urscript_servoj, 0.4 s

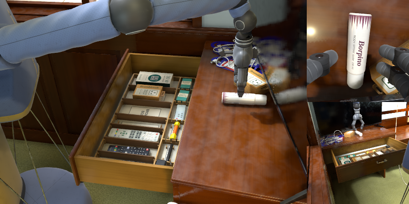R joints 110 19 -122 66 -74 27 61, 975 -188 937, 1 0 -100, 26 97 1, 63, tips 0 -43 177, 15 42 178, -15 42 178. Torso joints 596. Base. Camera 589 -1397 1823, 4 79 -61, 99 -9 -7
servoj([1.9234, 0.3326, -2.1242, 1.1491, -1.2960, 0.4669, 1.0580])
rq_move(150)
set_thumb([0.000, -0.043, 0.177])
set_index([0.015, 0.042, 0.178])
set_middle([-0.015, 0.042, 0.178])
set_torso([0.596])
set_base([0.000, 0.000, 0.0000])

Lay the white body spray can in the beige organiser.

servoj([1.9058, 0.3330, -2.1221, 1.1559, -1.2876, 0.4457, 1.0760])
rq_move(165)
set_thumb([0.000, -0.039, 0.176])
set_index([0.015, 0.039, 0.178])
set_middle([-0.015, 0.038, 0.178])
set_base([0.000, 0.000, -0.0002])
